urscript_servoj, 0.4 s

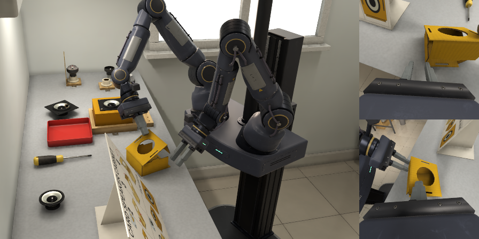R joints 16 32 15 110 29 45 65, 427 -75 111, -2 74 -67, 100 2 0, 0. L joints -35 44 3 142 50 -51 156, 372 50 40, 68 -6 -73, -9 -100 0, 30. Torso joints 513. Base. Camera 1112 1029 854, -53 -70 -47, -81 58 5
servoj([0.2726, 0.5525, 0.2662, 1.9205, 0.5010, 0.7887, 1.1328]) # right
rq_move(255) # right
servoj([-0.6154, 0.7710, 0.0480, 2.4870, 0.8676, -0.8919, 2.7300]) # left
rq_move(185) # left
set_torso([0.513])
set_base([0.000, 0.000, 0.0000])

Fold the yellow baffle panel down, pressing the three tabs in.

servoj([0.3009, 0.5971, 0.2694, 1.9574, 0.5154, 0.7264, 1.0678]) # right
rq_move(254) # right
servoj([-0.3585, 0.4338, -0.0282, 2.5199, 0.5436, -0.4947, 2.4613]) # left
rq_move(93) # left
set_base([0.000, 0.000, -0.0002])
